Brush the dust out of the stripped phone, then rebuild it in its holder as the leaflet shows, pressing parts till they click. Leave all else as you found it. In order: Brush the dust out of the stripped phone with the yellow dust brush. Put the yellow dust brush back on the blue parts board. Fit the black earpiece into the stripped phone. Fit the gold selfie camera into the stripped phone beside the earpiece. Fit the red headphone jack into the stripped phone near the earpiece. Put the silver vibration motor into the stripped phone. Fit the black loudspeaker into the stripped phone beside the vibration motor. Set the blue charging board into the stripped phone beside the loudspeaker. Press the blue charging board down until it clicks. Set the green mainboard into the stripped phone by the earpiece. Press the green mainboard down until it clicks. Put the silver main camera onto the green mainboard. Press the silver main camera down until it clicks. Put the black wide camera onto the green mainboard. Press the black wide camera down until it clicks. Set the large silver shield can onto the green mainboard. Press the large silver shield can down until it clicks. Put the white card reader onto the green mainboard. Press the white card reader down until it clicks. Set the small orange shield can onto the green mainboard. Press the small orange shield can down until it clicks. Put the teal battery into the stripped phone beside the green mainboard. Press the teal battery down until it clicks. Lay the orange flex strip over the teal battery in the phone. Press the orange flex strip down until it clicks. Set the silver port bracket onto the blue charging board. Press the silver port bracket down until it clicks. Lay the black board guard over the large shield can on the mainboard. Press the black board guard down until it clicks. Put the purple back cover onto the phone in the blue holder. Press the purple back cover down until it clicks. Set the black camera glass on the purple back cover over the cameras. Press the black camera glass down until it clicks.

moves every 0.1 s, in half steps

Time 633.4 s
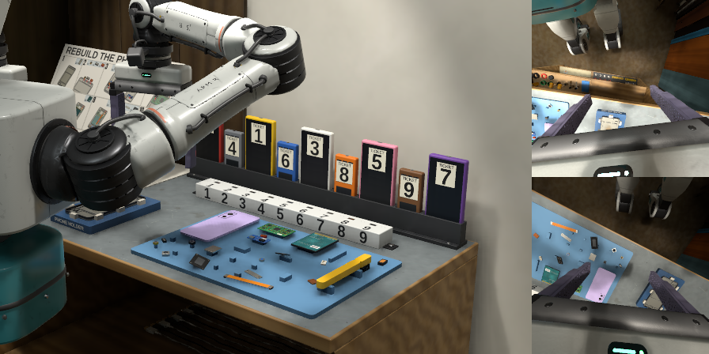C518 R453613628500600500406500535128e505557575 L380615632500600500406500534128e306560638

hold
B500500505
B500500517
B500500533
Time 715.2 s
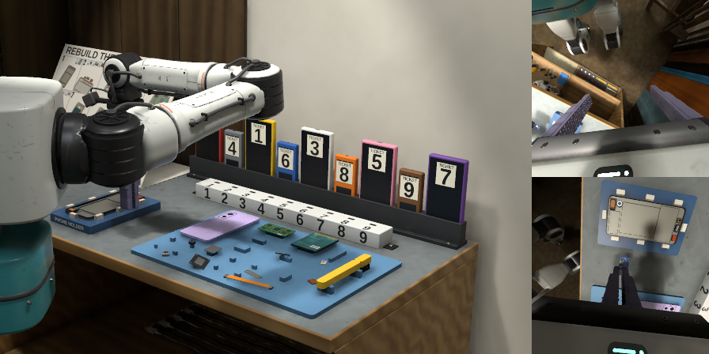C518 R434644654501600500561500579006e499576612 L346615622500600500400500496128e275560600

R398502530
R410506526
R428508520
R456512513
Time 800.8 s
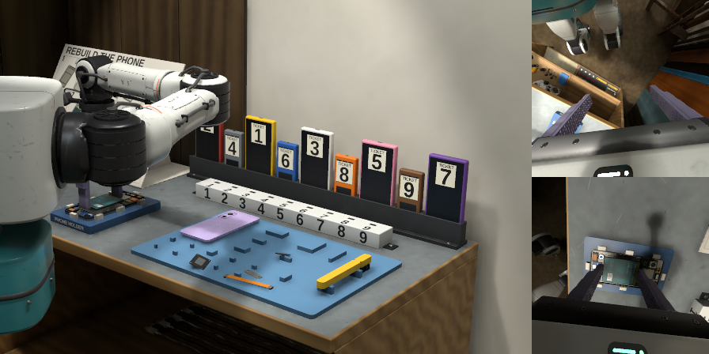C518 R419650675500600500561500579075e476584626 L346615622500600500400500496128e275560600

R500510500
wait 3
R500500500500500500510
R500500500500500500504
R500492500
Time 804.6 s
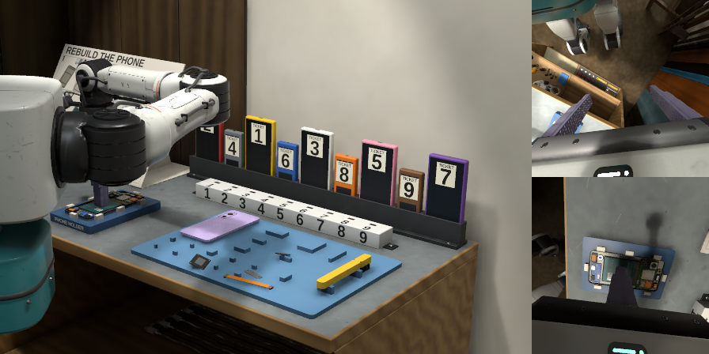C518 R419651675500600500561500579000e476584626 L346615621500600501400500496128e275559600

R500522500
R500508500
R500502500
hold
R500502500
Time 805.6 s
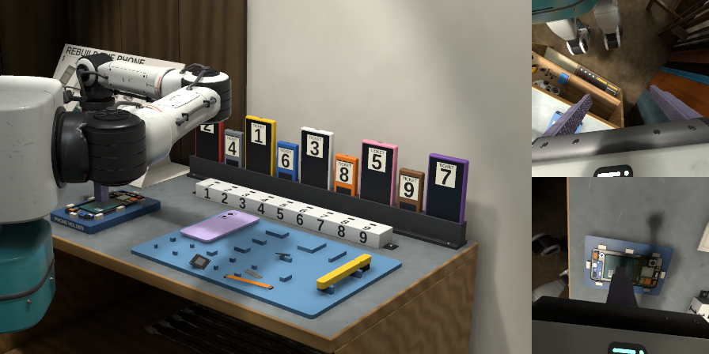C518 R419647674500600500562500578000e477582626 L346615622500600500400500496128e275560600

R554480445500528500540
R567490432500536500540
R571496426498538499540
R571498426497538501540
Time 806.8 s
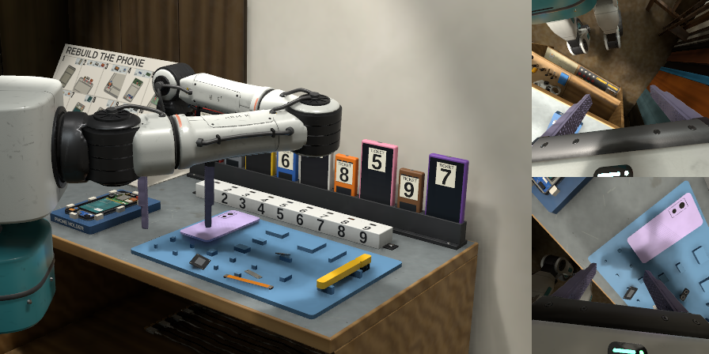C518 R464644627500600501600500507103e522583579 L346615622500600500400500496128e275560600

R569502425498536499500
R569500425498536499500
R571500426497538501500e508512379
R571500426497538501500e496520376 Le502502501
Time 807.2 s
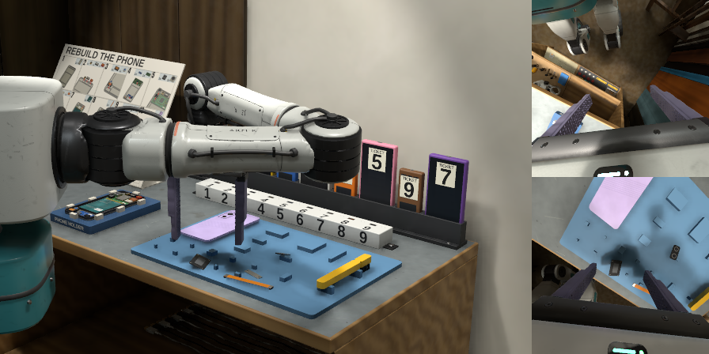C518 R479644611500600501598501479103e526585552 L346615622500600500400500496128e275560600

R570500428498536499500
R564500434498532499500
R554502442498528499500
R536506462498520499500
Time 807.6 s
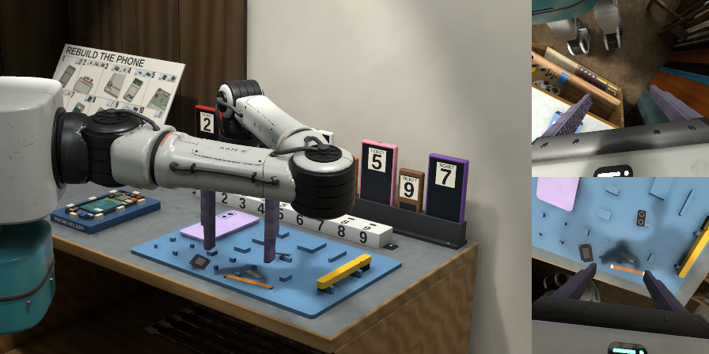C518 R493644596499600501589501455103e521589527 L346615622500600500400500496128e275560600

R521508478498510499500
R510506492498504499500
hold
hold
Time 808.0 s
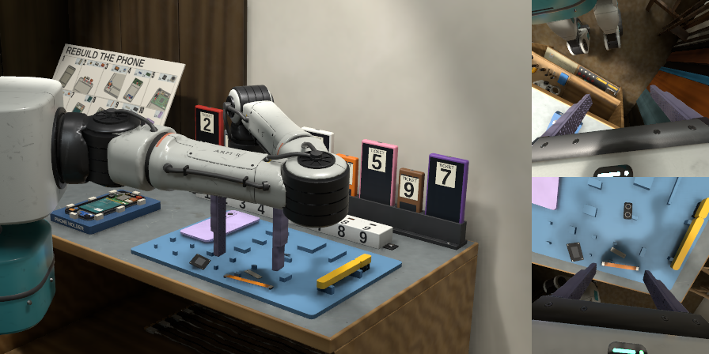C518 R496646593500600500587500450103e520589522 L346615622500600500400500496128e275560600

R500500500
R500504500
R497522501e499506497
R496538502
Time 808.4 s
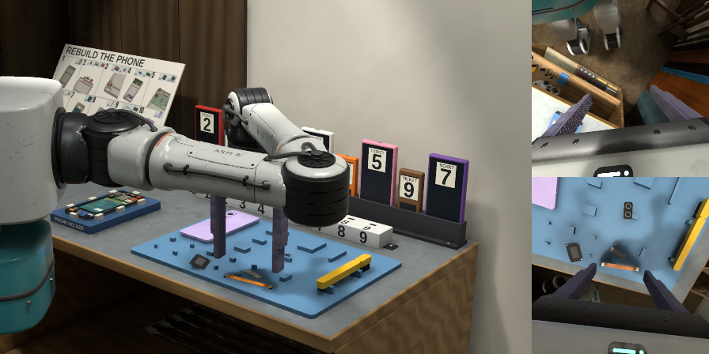C518 R496647593500600500587500450103e520589522 L346615622500600500400500496128e275560600

R497538501
R500530500
R500520500
R500512500
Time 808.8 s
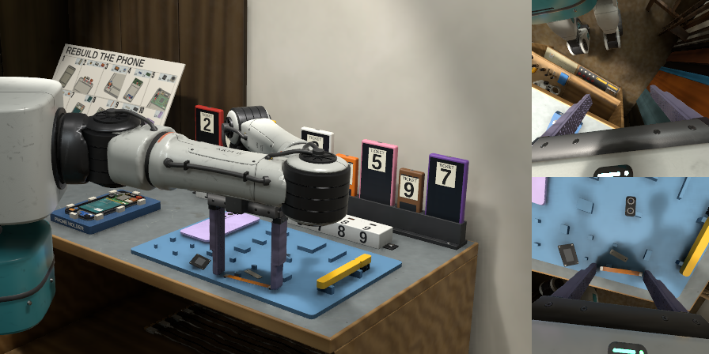C518 R496655593500600500587500451103e519589522 L346615622500600500400500496128e275560600

R500506500
hold
hold
R500500500500500500497
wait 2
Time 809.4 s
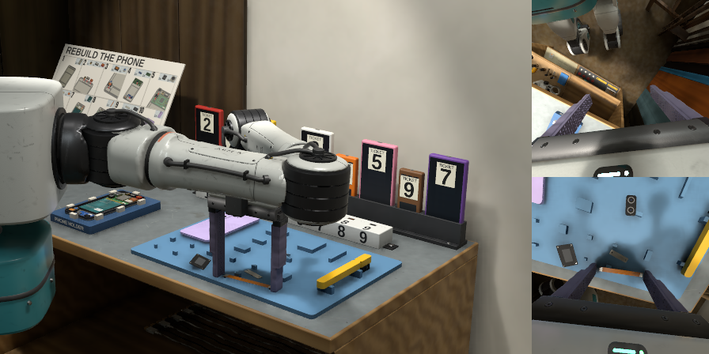C518 R496655593500600500587500450103e519589522 L346615622500600500400500496128e275560600

hold
R500500500500500500497
hold
R500500500500500500497
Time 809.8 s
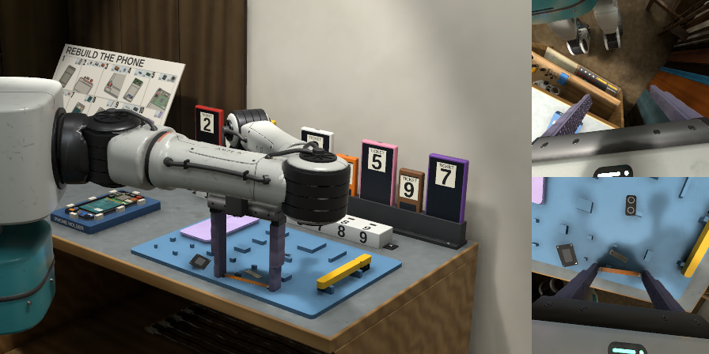C518 R496655593500600500587500450094e519589522 L346615622500600500400500496128e275560600

hold
R500500500500500500497
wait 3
R500484500
R498466503
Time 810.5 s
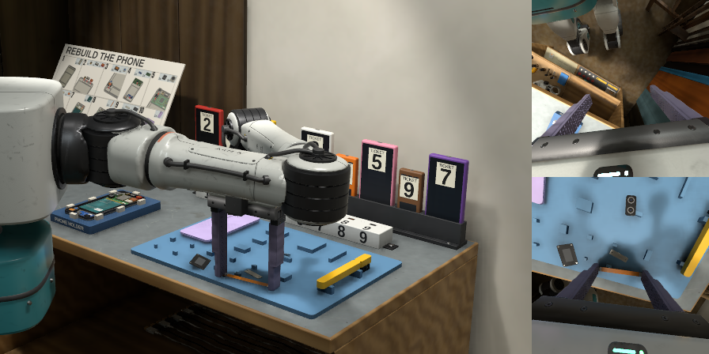C518 R496655593500600500587500450094e519589522 L346615622500600500400500496128e275560600

R481456519500490500500
R464456538500480500500
R447468557500470500500
R435484568500464500500
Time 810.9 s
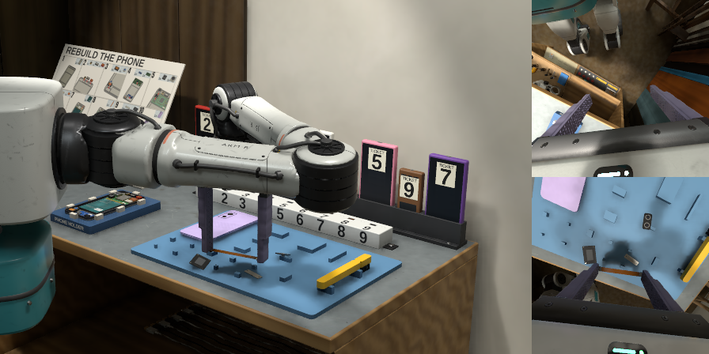C518 R488645601500600500593500463094e524587536 L346615622500600500400500496128e275560600

R429494574500460500500
R428498575499460502500
R428500575499460502500
R428500575502460501500
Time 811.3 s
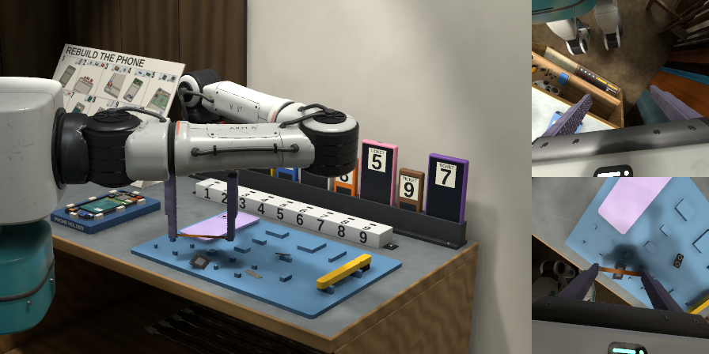C518 R473644618500600499600500493094e525585565 L346615622500600500400500496128e275560600

R430500576502462501500e471484612 Le502500501
R430500576502462501500
R430500576502460501500
R428500575502460501500
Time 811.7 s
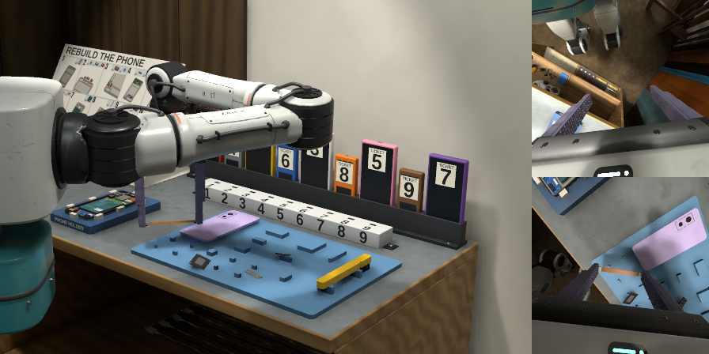C518 R457645635500600499597500523094e517582590 L346615622500600500400500496128e275560600

R428500575502460501500
R429500574502460501500
R431500575503460499500
R432500577503460499500
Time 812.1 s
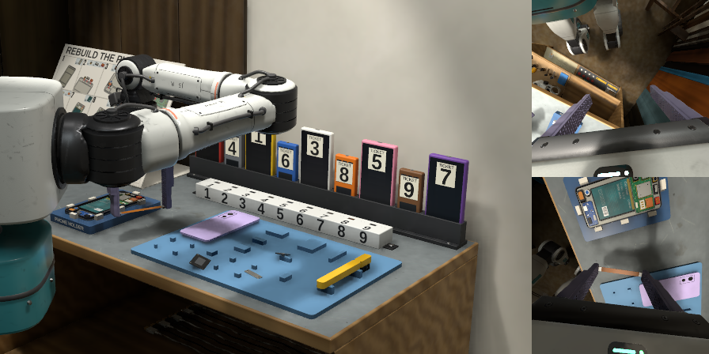C518 R441645651501600499585500552094e502581609 L346615622500600500400500496128e275560600

R430500576502462501500e426490560
R431500575503462502500e427490551
R441504567503466502500e434498541
R454510554502472501500e441508533
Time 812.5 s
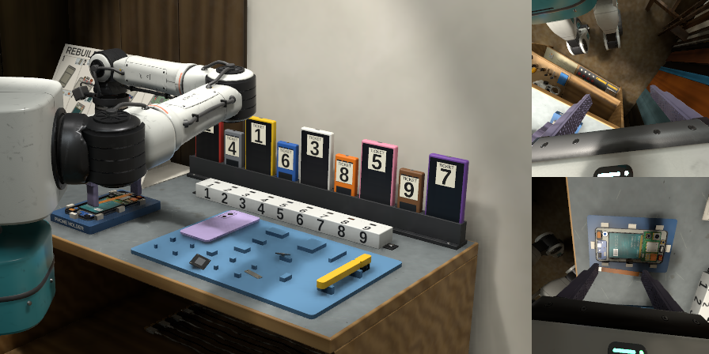C518 R426645667500600499567501574094e485580622 L346615622500600500400500496128e275560600

R473514535503484499500
R490516515503494499500
R500512504502498501500
hold
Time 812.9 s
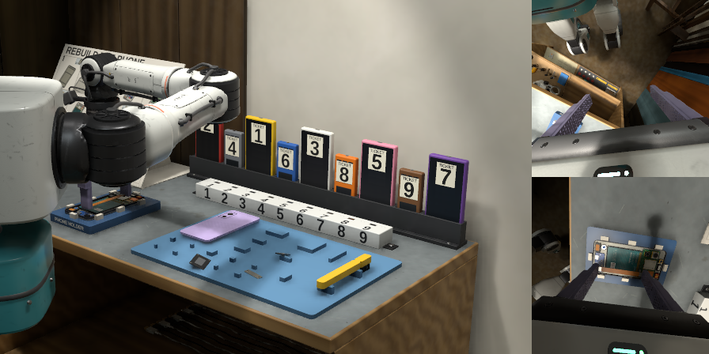C518 R422648672500600499561500579094e480582624 L346615622500600500400500496128e275560600

R502500501
hold
R500502500
R500508500
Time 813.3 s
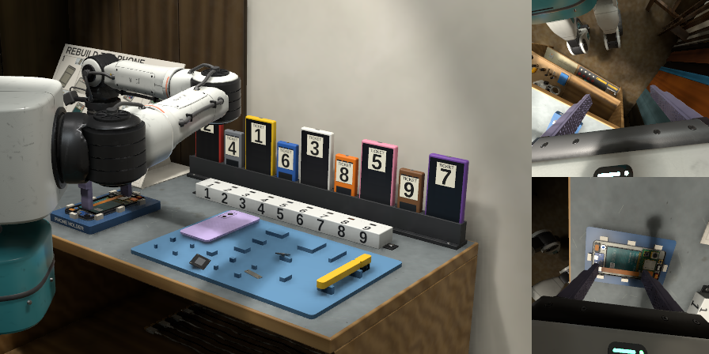C518 R422648672500600500561500579094e480582624 L346615622500600500400500496128e275560600

R500514500
R500514500
R500510500
hold
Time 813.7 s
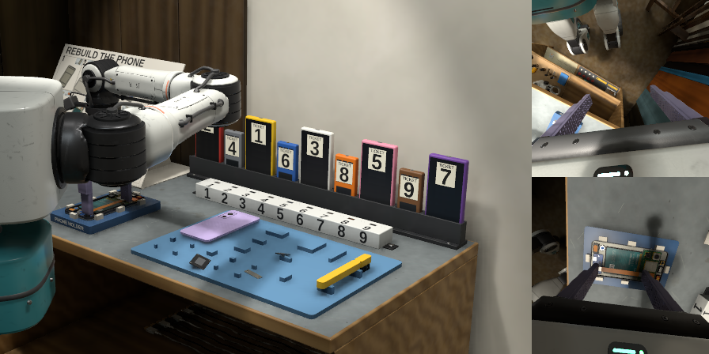C518 R422651672500600500561500579094e480583624 L346615622500600500400500496128e275560600

hold
R500500500
hold
R500500500500500500504
hold
R500498500
R500486500
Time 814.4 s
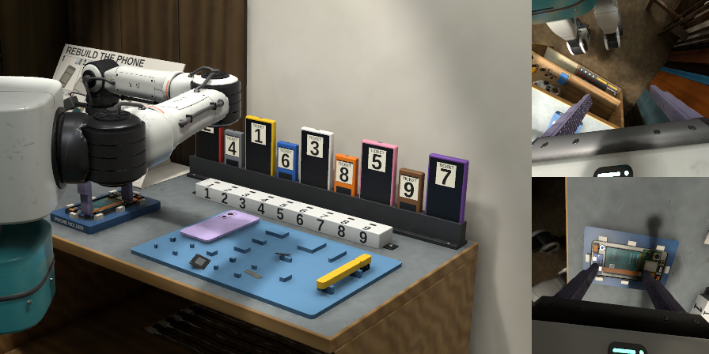C518 R422651672500600500561500579098e481583624 L346615622500600500400500496128e275560600

R500472500
R500478500
hold
hold
R500500500500500500460
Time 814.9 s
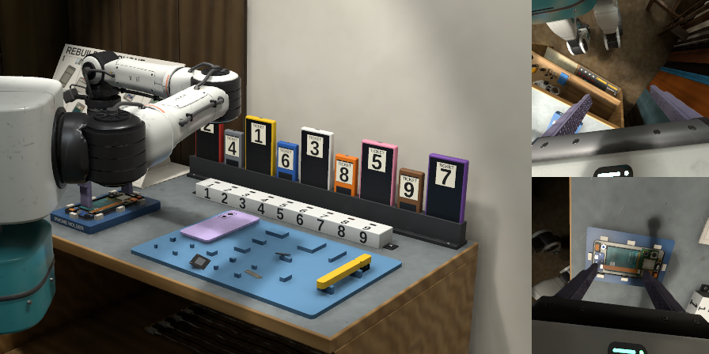C518 R422647672500600500561500579098e481581624 L346615622500600500400500496128e275560600

R500500500500500500460
R500500500500500500460
hold
hold
R500500500500500500460
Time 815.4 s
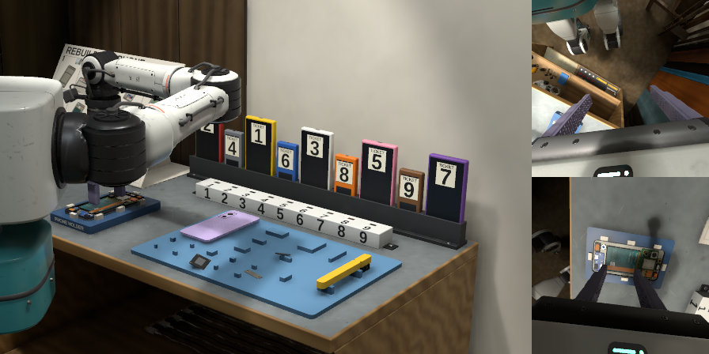C518 R422647672500600500561500579058e481581624 L346615622500600500400500496128e275560600

R500500500500500500460
R500500500500500500460
R500500500500500500460
R500500500500500500460
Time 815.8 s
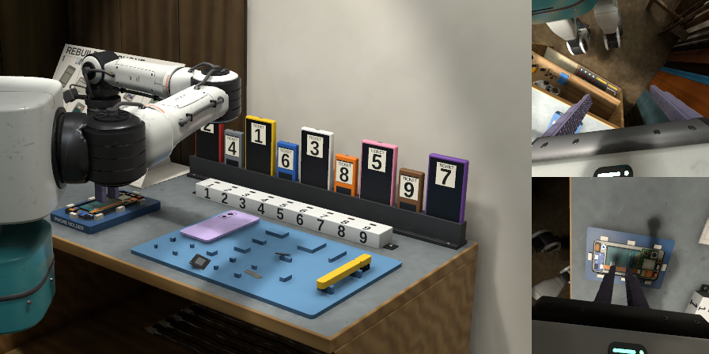C518 R422647672500600500561500579017e480581624 L346615622500600500400500496128e275560600

R500500500500500500478
hold
hold
hold
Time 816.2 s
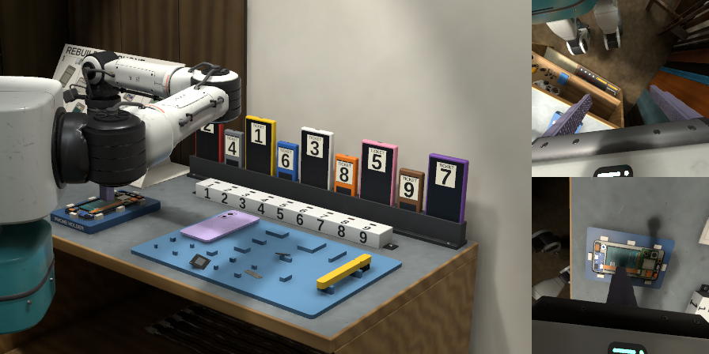C518 R422647672500600500561500579000e480581624 L346615622500600500400500496128e275560600

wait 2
R500502500
R500512500
R500522500
R500520500
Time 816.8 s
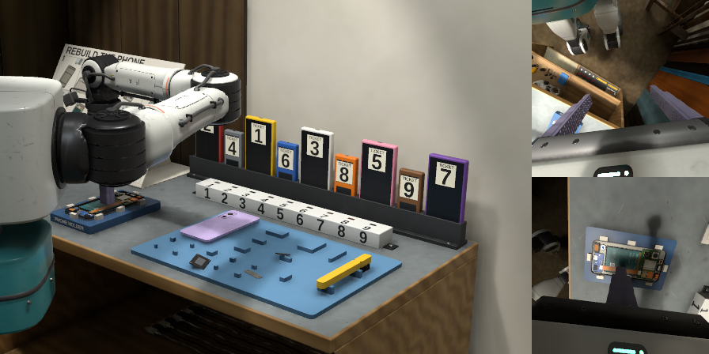C518 R422649672500600500561500579000e480583624 L346615622500600500400500496128e275560600

R500514500
R500514500
R500518500
R500524500
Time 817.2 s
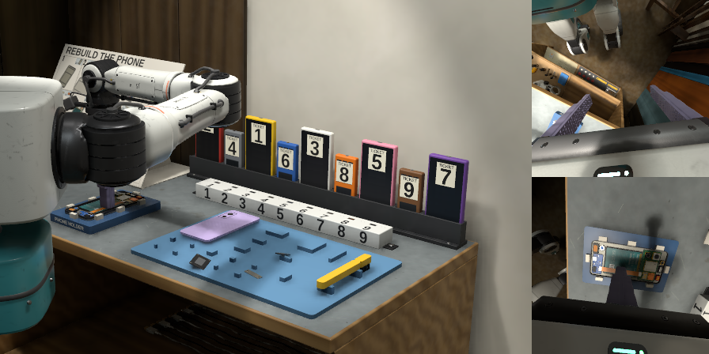C518 R422651672500600500561500579000e481583624 L346615622500600500400500496128e275560600

R500528500
R500530500
R500526500
R500516500
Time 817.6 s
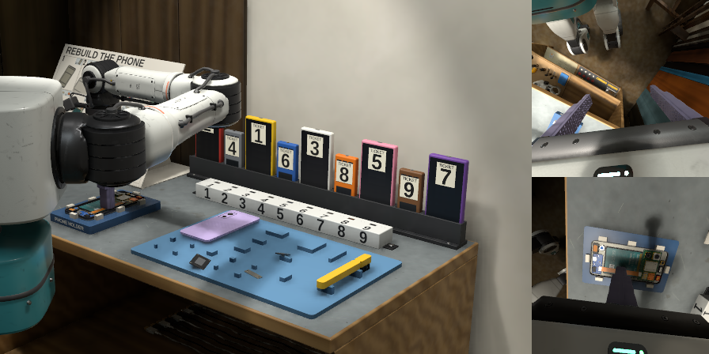C518 R422651672500600501561500579000e481584624 L346615621500600500400500496128e275560600

R500504500
R500502500
hold
R500502500
hold
R500498500500500500517
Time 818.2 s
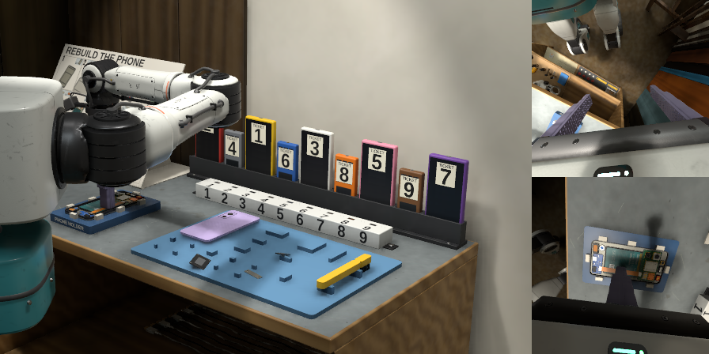C518 R422651672500600500561500579000e481583624 L346615622500600500400500496128e275560600

R503482495
R512466489500502500500
R535468468500504500500
R561480446500504500500
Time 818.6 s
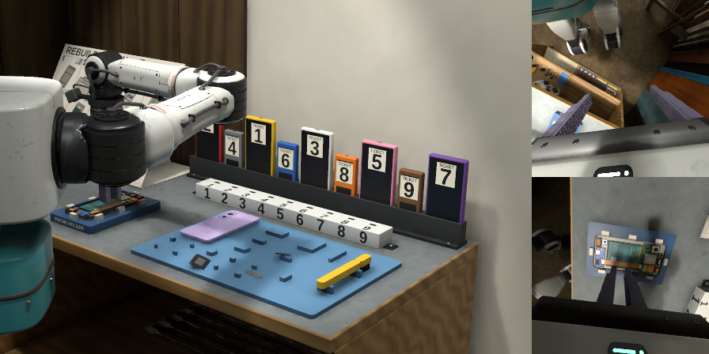C518 R424646670500600500562500579017e485581622 L346615622500600500400500496128e275560600

R574490433500506500500
R577496428500506500500
R577500428498506499500
R577500428497506501500
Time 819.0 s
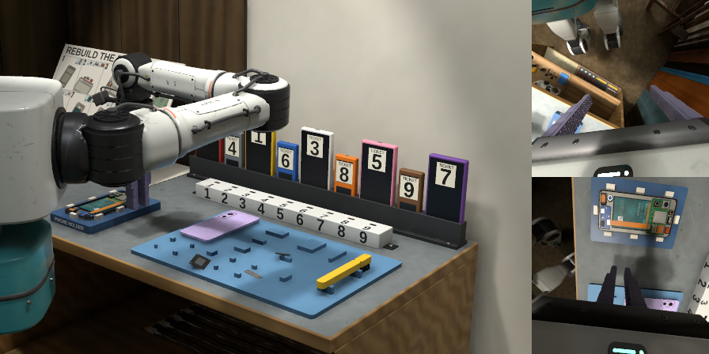C518 R443644653500600501566499576017e503581608 L346615622500600500400500496128e275560600

R578500426497506501500
R580502427498506499500
R580502427498508499500
R578502426497508501500
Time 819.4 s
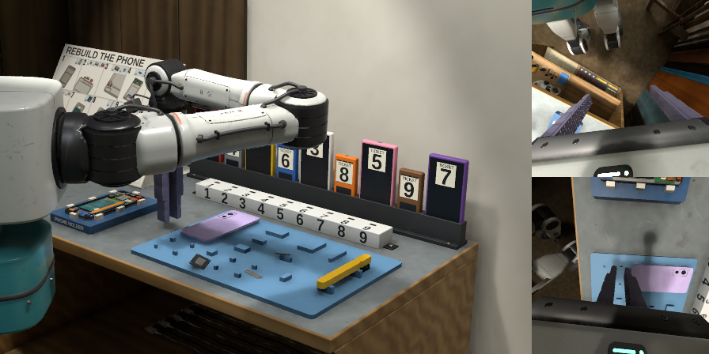C518 R460644637500600501569499572017e518583588 L346615622500600500400500496128e275560600

R578500426497506501500
R577500428498506499500
R577500428498506499500
R578500429498506499500
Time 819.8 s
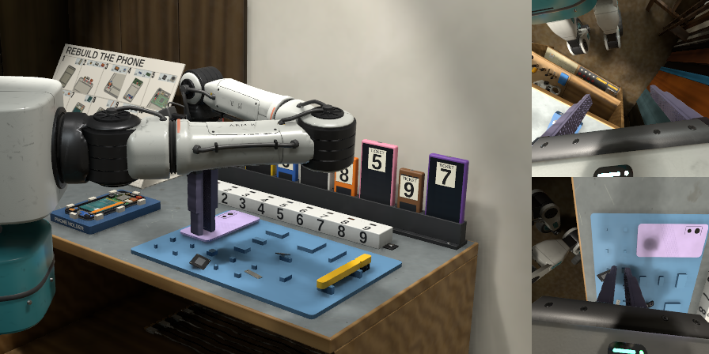C518 R477644621499600501573500569017e526585563 L346615622500600500400500496128e275560600

R578500429498506499500e503512383
R576502430498506499500e494518387 Le499504502
R570500435498506499500
R559502445498504499500
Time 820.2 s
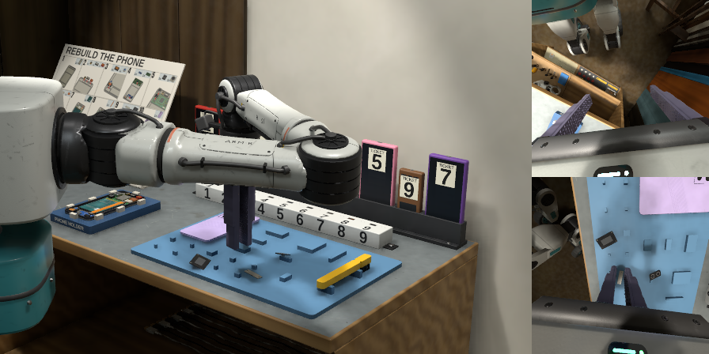C518 R493644605499600501576500565017e524588537 L346615622500600500400500496128e275560600

R542506460
R525508480498502499500
R510506492498502499500
hold
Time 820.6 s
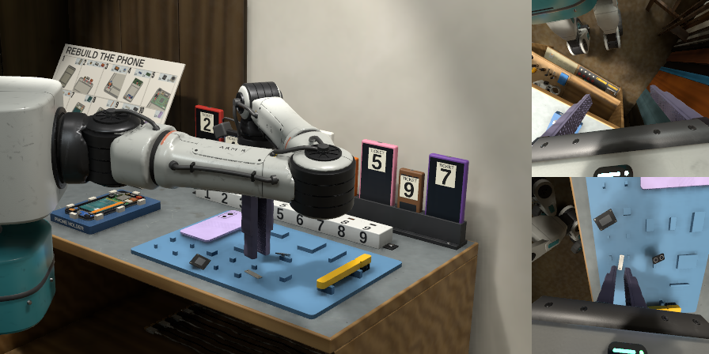C518 R500646600500600500577500564017e522588528 L346615622500600500400500496128e275560600

hold
R500500500
R500504500
R500524500
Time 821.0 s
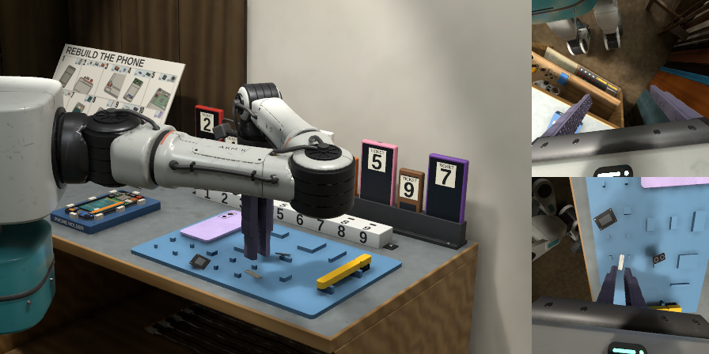C518 R500647600500600500577500564017e522588528 L346615622500600500400500496128e275560600

R500542500500502500500
R500540500
R500530500
R500520500e498508499
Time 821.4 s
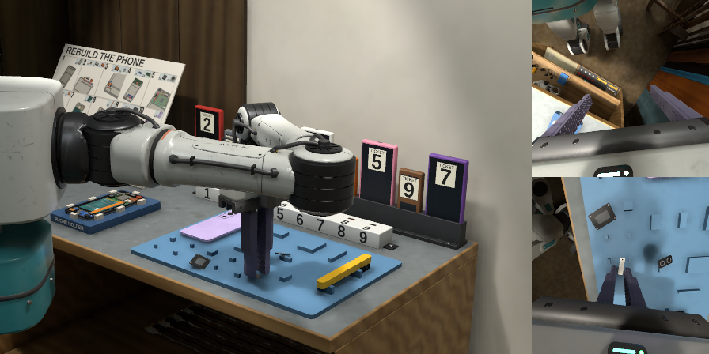C518 R500655599500600500577500563017e522587528 L346615622500600500400500496128e275560600

R502512501e499508502
R501506503
hold
R500502500
hold
hold
R500504500
R500506500
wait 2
R500506500500500500497
hold
